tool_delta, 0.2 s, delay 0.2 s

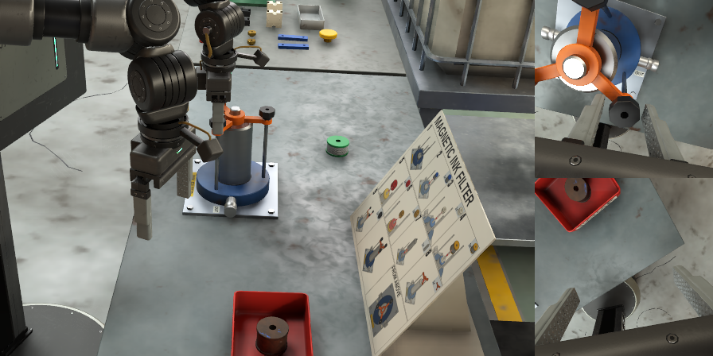R -117 664 966, 0 100 0, -38 0 -92, 110. L -61 751 1411, 0 100 0, 5 0 -100, 45. Base. Camera 947, 3 53 85, 100 -5 0

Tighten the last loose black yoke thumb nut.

L500501476500500500499 B500500500
